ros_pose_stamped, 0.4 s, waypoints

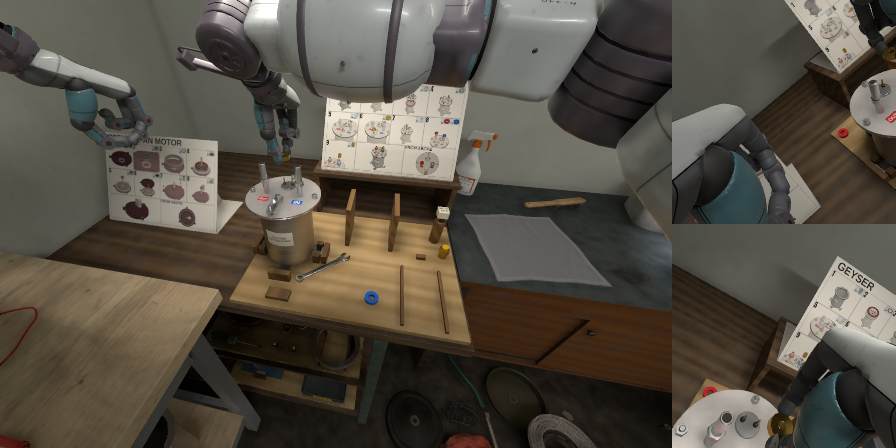R 739 235 336, 1 1 -100, 99 -13 1, 11, tips 22 35 153, 23 79 155, 9 55 79. L 633 513 371, 0 0 -100, -98 19 0, 0, tips 24 -48 133, 28 -64 135, 9 -55 85. Base. Head 11 40. Camera 228 16 575, 76 14 -64, 19 -98 0
right_pose: {position: {x: 0.7387, y: 0.2345, z: 0.3364}, orientation: {x: -0.751, y: -0.661, z: -0.008, w: 0.003}}
right_gripper: {position: 0.0108}
right_thumb: {thumb_x: 0.0219, thumb_y: 0.0355, thumb_z: 0.1530}
right_index: {index_x: 0.0233, index_y: 0.0786, index_z: 0.1547}
right_middle: {middle_x: 0.0089, middle_y: 0.0548, middle_z: 0.0791}
left_pose: {position: {x: 0.6331, y: 0.5133, z: 0.3708}, orientation: {x: -0.636, y: 0.772, z: 0.001, w: 0.002}}
left_gripper: {position: 0.0000}
left_thumb: {thumb_x: 0.0236, thumb_y: -0.0477, thumb_z: 0.1327}
left_index: {index_x: 0.0284, index_y: -0.0644, index_z: 0.1350}
left_middle: {middle_x: 0.0087, middle_y: -0.0548, middle_z: 0.0848}
base: {forward: 0.0000, left: 0.0000, turn_left: 0.000}
head: {pan: 0.189, tilt: 0.694}

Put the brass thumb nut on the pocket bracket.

right_pose: {position: {x: 0.7047, y: 0.2383, z: 0.3380}, orientation: {x: -0.878, y: -0.478, z: -0.006, w: -0.001}}
right_gripper: {position: 0.0000}
right_thumb: {thumb_x: 0.0225, thumb_y: 0.0438, thumb_z: 0.1512}
right_index: {index_x: 0.0244, index_y: 0.0709, index_z: 0.1524}
right_middle: {middle_x: 0.0089, middle_y: 0.0549, middle_z: 0.0790}
left_pose: {position: {x: 0.6328, y: 0.5136, z: 0.3708}, orientation: {x: -0.636, y: 0.772, z: 0.000, w: 0.002}}
left_thumb: {thumb_x: 0.0247, thumb_y: -0.0492, thumb_z: 0.1317}
left_index: {index_x: 0.0288, index_y: -0.0635, index_z: 0.1345}
left_middle: {middle_x: 0.0088, middle_y: -0.0547, middle_z: 0.0846}
base: {forward: 0.0000, left: 0.0001, turn_left: 0.000}
